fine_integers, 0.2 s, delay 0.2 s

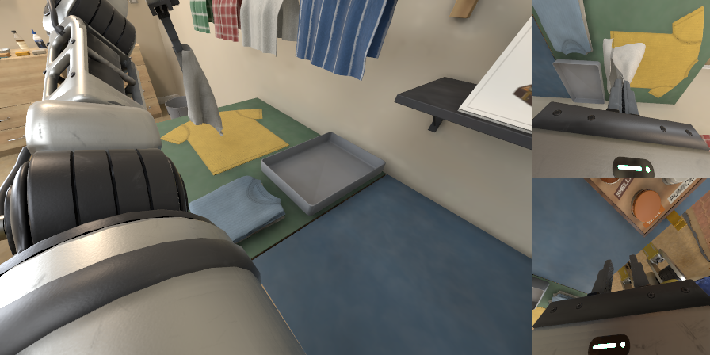R 312 -140 200, -14 10 -99, -60 -80 0, 30. L 260 716 398, 20 -4 -98, 20 98 0, 2. Base. Head 55 42. Camera 88 68 504, 43 61 -67, 82 -57 0
31156,-13993,19951,-29181,9757,2504,2986,26034,71624,39803,3013,29168,-337,196,0,0,0,9585,7333

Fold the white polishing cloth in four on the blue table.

31163,-13996,19953,-29179,9761,2502,2986,26031,71627,39782,3027,29167,-342,0,6,-3,-3,9573,7337
